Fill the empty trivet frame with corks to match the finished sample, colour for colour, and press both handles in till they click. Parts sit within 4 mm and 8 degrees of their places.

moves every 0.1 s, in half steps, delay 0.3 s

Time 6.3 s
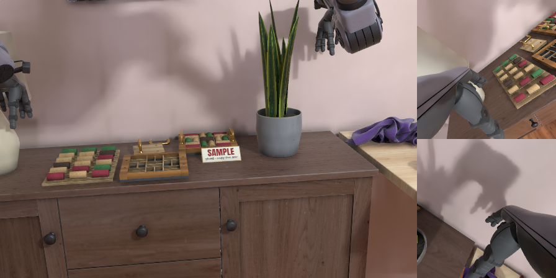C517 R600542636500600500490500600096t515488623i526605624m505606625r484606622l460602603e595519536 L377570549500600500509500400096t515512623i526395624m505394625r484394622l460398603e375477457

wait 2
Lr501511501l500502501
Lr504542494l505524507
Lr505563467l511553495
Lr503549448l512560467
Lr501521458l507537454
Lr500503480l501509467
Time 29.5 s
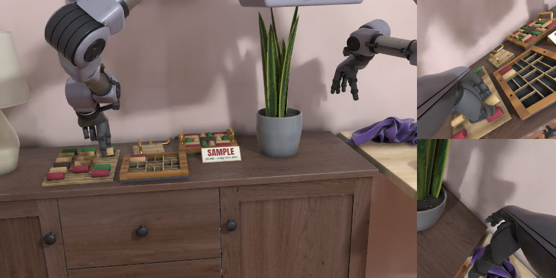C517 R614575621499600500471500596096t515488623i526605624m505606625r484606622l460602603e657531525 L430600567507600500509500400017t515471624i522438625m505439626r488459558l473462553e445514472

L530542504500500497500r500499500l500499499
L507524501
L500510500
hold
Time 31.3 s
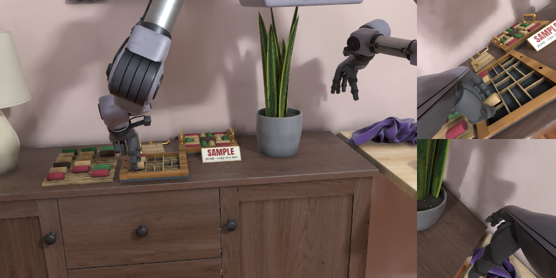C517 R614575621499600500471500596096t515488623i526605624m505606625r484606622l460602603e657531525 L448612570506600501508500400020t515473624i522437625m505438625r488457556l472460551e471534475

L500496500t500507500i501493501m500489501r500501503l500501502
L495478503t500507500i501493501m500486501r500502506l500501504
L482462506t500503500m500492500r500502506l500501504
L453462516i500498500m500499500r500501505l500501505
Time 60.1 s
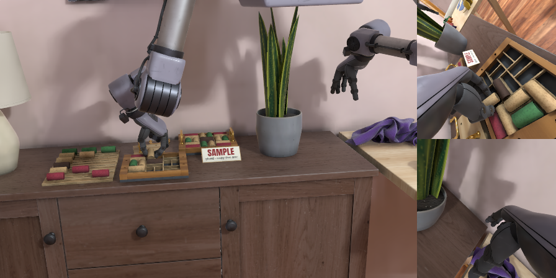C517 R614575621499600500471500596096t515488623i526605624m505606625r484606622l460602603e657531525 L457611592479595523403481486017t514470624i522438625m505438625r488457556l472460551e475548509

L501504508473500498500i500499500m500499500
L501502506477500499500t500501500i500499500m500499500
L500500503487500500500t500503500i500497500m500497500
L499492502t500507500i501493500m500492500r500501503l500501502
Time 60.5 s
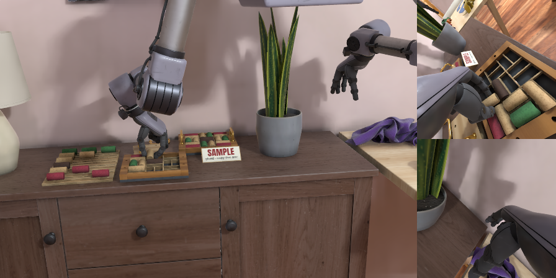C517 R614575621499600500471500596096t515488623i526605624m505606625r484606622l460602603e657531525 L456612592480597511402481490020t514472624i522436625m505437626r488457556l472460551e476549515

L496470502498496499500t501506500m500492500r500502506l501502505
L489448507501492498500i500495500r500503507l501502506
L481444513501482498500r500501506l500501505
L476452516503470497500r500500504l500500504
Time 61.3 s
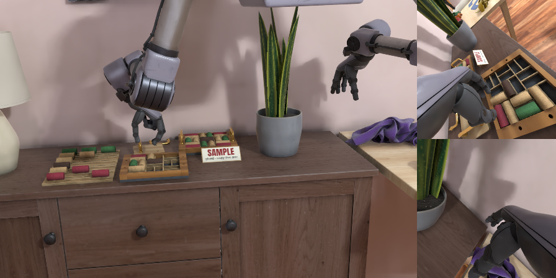C517 R614575621499600500471500596096t515488623i526605624m505606625r484606622l460602603e657531525 L452599595482598501405483473036t515479624i523428625m505428626r489460565l473462559e468546518

L472488521504460495500
L469490521504462495500
L468494523504462495500
L467496524504462495500
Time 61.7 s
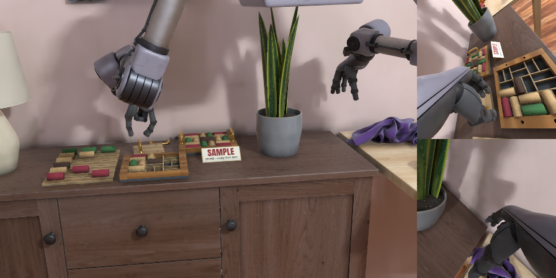C517 R614575621499600500471500596096t515488623i526605624m505606625r484606622l460602603e657531525 L447596599485599499414487450036t515479624i523428625m505428626r489460566l473462559e464544517

L467498524504462495500
L467500524503462497500
L465504526504462498500
L467506527505462497500
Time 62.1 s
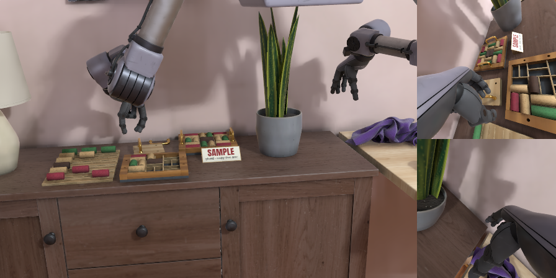C517 R614575621499600500471500596096t515488623i526605624m505606625r484606622l460602603e657531525 L440595604489599498431491428036t515479624i523428625m505428626r489460566l473462559e459542516

L467510524504462495500
L464514525503462497500
L465516526503462497500
L469518524503462497500
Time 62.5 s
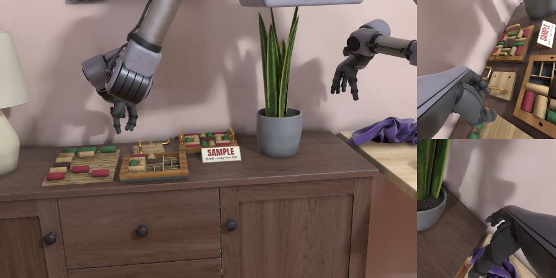C517 R614575621499600500471500596096t515488623i526605624m505606625r484606622l460602603e657531525 L433595609493600498453494412036t515479624i523428625m505428626r489460566l473462559e458542518

L469522524504462495500
L469528524504462498500
L465538526504462498500
L464546527503464497500
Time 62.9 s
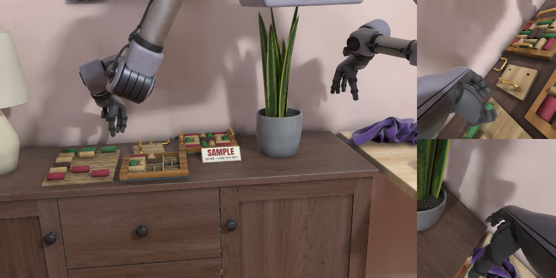C517 R614575621499600500471500596096t515488623i526605624m505606625r484606622l460602603e657531525 L426599614497600497479497402036t515479624i523428625m505428626r489460566l473462559e459542521

L471542522503472497500
L479530516503482500500
L491518505502492501500
hold
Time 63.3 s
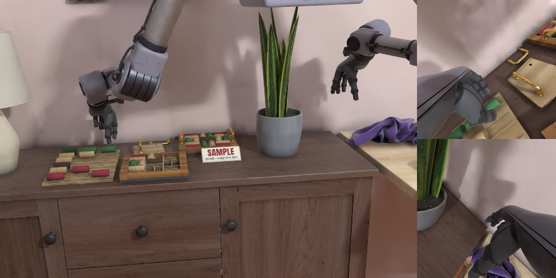C517 R614575621499600500471500596096t515488623i526605624m505606625r484606622l460602603e657531525 L418608620501600500506500400036t515479624i523428625m505428626r489460566l473462559e462543530

hold
hold
L500516500t500497500i500502500m500504499
L499530502499498502500t500495500i500504500m500506499
L500528500m500505500
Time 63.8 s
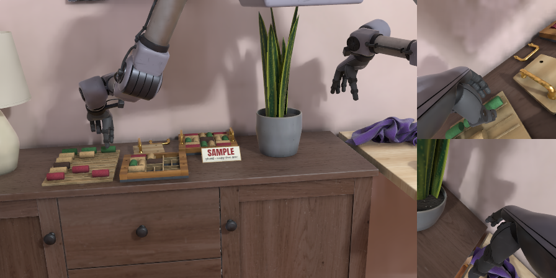C517 R614575621499600500471500596096t515488623i526605624m505606625r484606622l460602603e657531525 L417610621500600500510500400036t515479624i523428625m505428626r489460566l473462559e462543532

L500516500t500496500i500504500m500504500
Lt500496500i500504500m500504500
L499500502t500496500i500504500m500505500
Lt500496500i500504500m500504500
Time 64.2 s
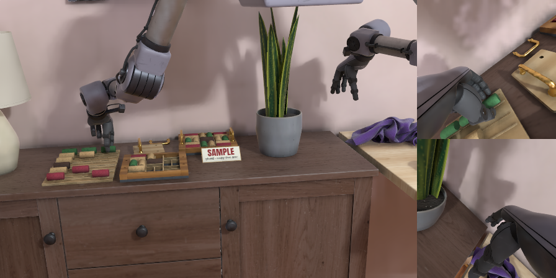C517 R614575621499600500471500596096t515488623i526605624m505606625r484606622l460602603e657531525 L417615621500600500511500401027t515474624i522432625m505433625r489460566l473462559e464543534

Lt500499500i500504500m500505500
Lt500501500i500504500m500499500
Lt500496499i500500499m500501499
Lt501490497i500501499m500503498r500500498l500500498
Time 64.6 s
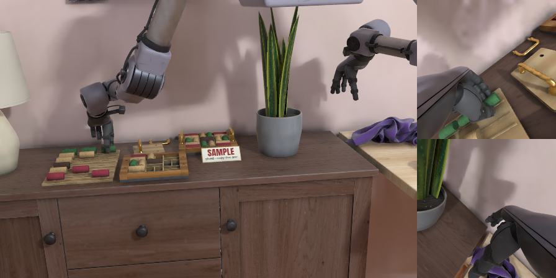C517 R614575621499600500471500596096t515488623i526605624m505606625r484606622l460602603e657531525 L417615621500600500511500401020t515471625i522436625m505437626r489460566l473462559e464543534

Lt501486496i500503499m500506498r500500497
L500498500t501488497r500500497l500500497
L501492498t501490498i500505499r500500497
L507470495500504500500r500500497l500500498
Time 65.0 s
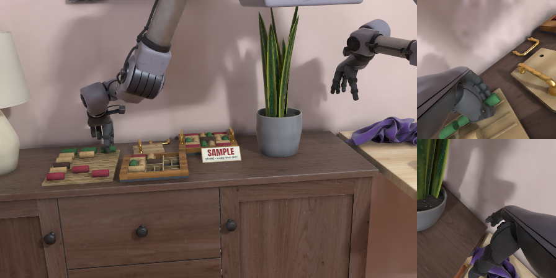C517 R614575621499600500471500596096t515488623i526605624m505606625r484606622l460602603e657531525 L417615621500600500511500401019t515471624i522436625m505438625r489460566l473462559e464543534

L512452492502510501500r500500497l500500498
L522454487502522504500
L531468482499530507500r500499497l500499498
L532480480499536507500
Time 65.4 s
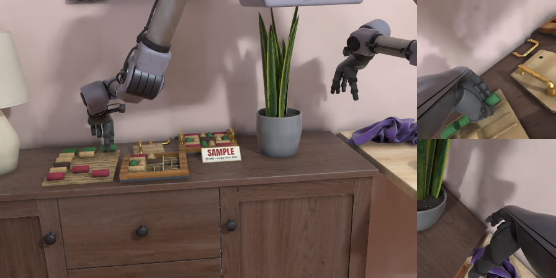C517 R614575621499600500471500596096t515488623i526605624m505606625r484606622l460602603e657531525 L418612620500600500510500400017t515469624i522436625m505438625r489460561l473462556e463543532

L532484480499538507500r500499498l500499498
L532488480501538508500
L534490479501538508500t500490497r500499498l500499498
L538492477501538506500
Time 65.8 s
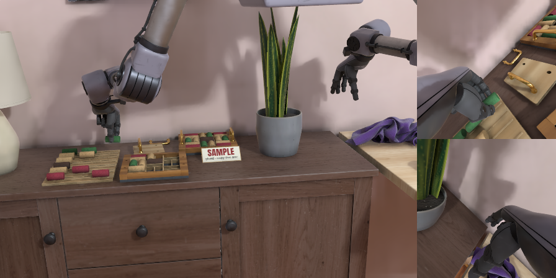C517 R614575621499600500471500596096t515488623i526605624m505606625r484606622l460602603e657531525 L424604617494600501487500401017t515469624i522436625m505438625r488459558l473461553e462544523

L538492477501538506500
L538494477501538508500
L539498475501536508500
L542500475499536507500
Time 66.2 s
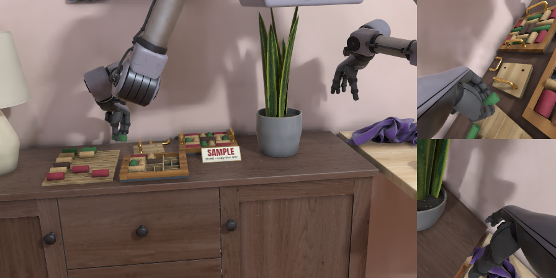C517 R614575621499600500471500596096t515488623i526605624m505606625r484606622l460602603e657531525 L431602612489599504461499408017t515469624i522436625m505438625r488458556l472460551e462544518

L540500474499538507500
L540500474499538507500
L540502474501538508500
L541504477501536508500
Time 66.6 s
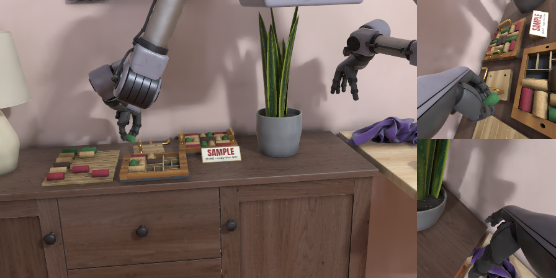C517 R614575621499600500471500596096t515488623i526605624m505606625r484606622l460602603e657531525 L438601608484598507441496420017t515469624i522436625m505438625r488458556l472460551e463544515

L540506474499536507500
L539508475499536507500
L537510474499538507500
L538512477499538507500
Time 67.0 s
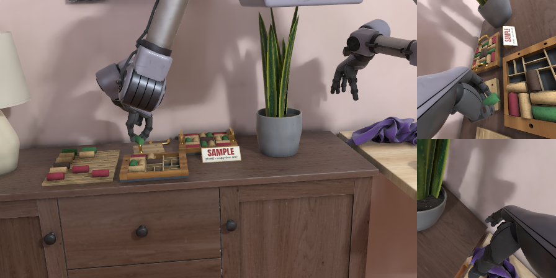C517 R614575621499600500471500596096t515488623i526605624m505606625r484606622l460602603e657531525 L446602603480597512421492439017t515469624i522436625m505438625r488458556l472460551e467545511

L538512477501538508500
L540518474501536508500
L543526471499534507500
L534532479499526504500
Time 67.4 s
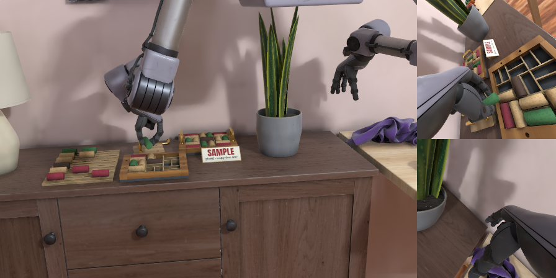C517 R614575621499600500471500596096t515488623i526605624m505606625r484606622l460602603e657531525 L455604598479596519407486465017t515469624i522436625m505438625r488458556l472460551e474548509

L519530490500514503500
L505520497
hold
hold
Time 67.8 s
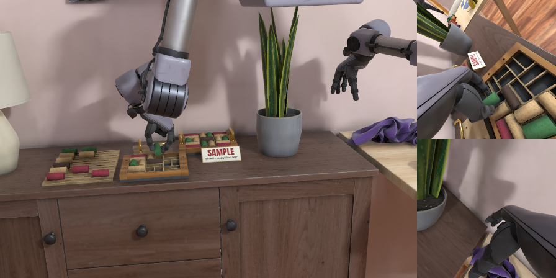C517 R614575621499600500471500596096t515488623i526605624m505606625r484606622l460602603e657531525 L463609593479595523403482484017t515469624i522436625m505438625r488458556l472460551e480549509

hold
hold
L498502496497502500500t501493498i500504499m500505498
L498502493494506501500t500498499i500501499m500502499
L497502497487504500500t500501500i500499500m500499500
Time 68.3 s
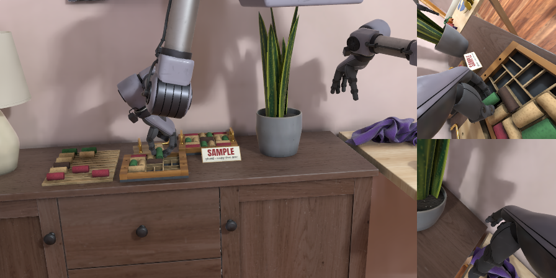C517 R614575621499600500471500596096t515488623i526605624m505606625r484606622l460602603e657531525 L463611593479595524403482486017t515469624i522436625m505438625r488458556l472460551e481550509

L497502503480502499500
L499504504479500500500i500499500m500499500
L499504504482500500500t500502500i500499500m500499500
L499502502t500505501i500497500m500497500
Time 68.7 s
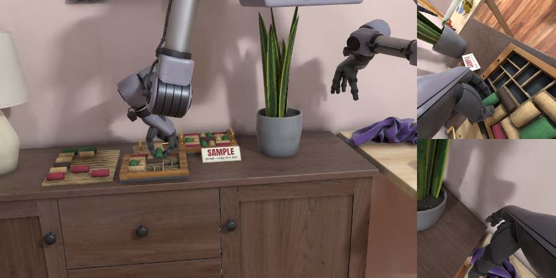C517 R614575621499600500471500596096t515488623i526605624m505606625r484606622l460602603e657531525 L463611592480596518402481489019t515470624i522435625m505436626r488458556l472460551e481550511

L498496499t500509500i501494500m500492499r500501503l500501502
L495472496498496499500t500512501i501494500r500502506l500501504
L490448494500492497500t500511500r500503506l500501504
L479442490503480497500t500503500m500499500r500501506l500501505
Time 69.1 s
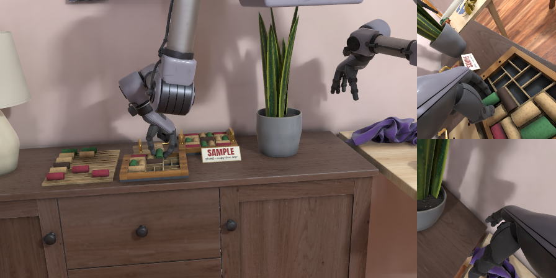C517 R614575621499600500471500596096t515488623i526605624m505606625r484606622l460602603e657531525 L463611592480598509402480492022t515470624i522433625m505433626r488458556l472460551e483551518

L474452484501470496500t500498500r500500505l500501504
L473462480502464494500l500501503
L471472481502462494500
L471480481502462494500l500500501
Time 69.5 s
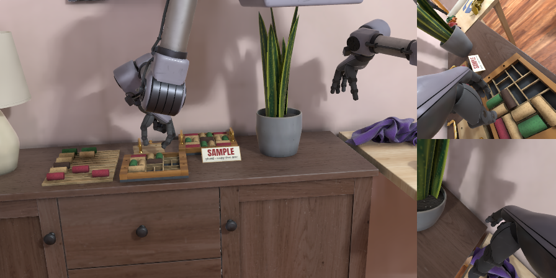C517 R614575621499600500471500596096t515488623i526605624m505606625r484606622l460602603e657531525 L460601590480598507404482479038t515481624i523428625m505428625r489460564l473462558e475548511

L471484481502462494500
L471488481504462493500
L468490479504460493500
L467492477502462494500
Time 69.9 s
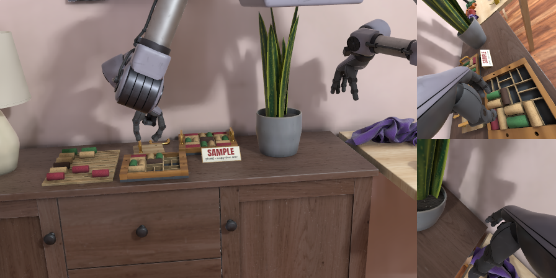C517 R614575621498600500471500596096t515488623i526605624m505606625r484606622l460602603e657531525 L454596586483598503413486453036t515479624i523427625m505428625r489460566l473462559e463542500

L467496477504462495500
L464500478504462495500
L464502478502462494500
L464504478502462494500
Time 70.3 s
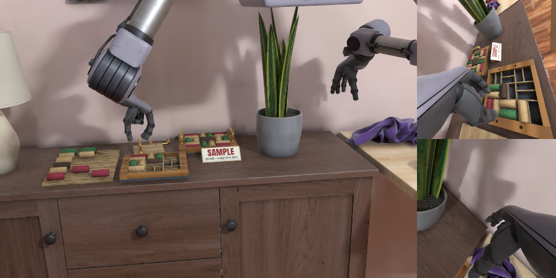C517 R614575621498600500471500596096t515488623i526605624m505606625r484606622l460602603e657531525 L448594582486599501426490433036t515479624i523427625m505428625r489460566l473462559e455535491

L465508476502462494500
L464512475504462495500
L464514475504460495500
L465516476501462496500
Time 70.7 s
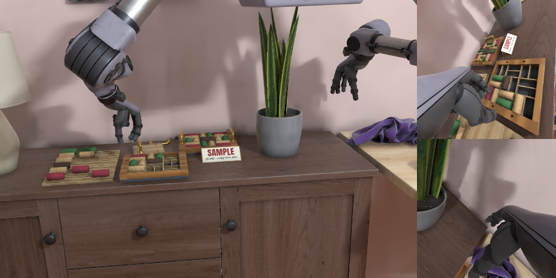C517 R614575621498600500471500596096t515488623i526605624m505606625r484606622l460602603e657531525 L441595577490600499447494416036t515479624i523427625m505428625r489460566l473462559e448524483

L467520477501462496500
L465524479503462497500
L465528476504462495500
L464538475502464494500
